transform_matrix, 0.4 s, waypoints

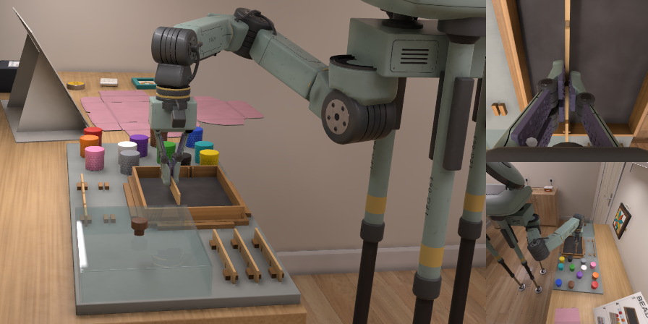R 592 -6 74, 0 4 -100, -100 0 0, 3. Base. Camera 816 1448 576, -23 -92 -30, -97 22 6
matrix: -0.003 -1.000 0.003 0.592 -0.999 0.003 0.038 -0.006 -0.038 -0.003 -0.999 0.074; gripper: 0.003
base: 0.000 0.000 0.000

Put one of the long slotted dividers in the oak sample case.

matrix: -0.003 -1.000 0.006 0.592 -1.000 0.003 0.016 -0.006 -0.016 -0.006 -1.000 0.063; gripper: 0.000
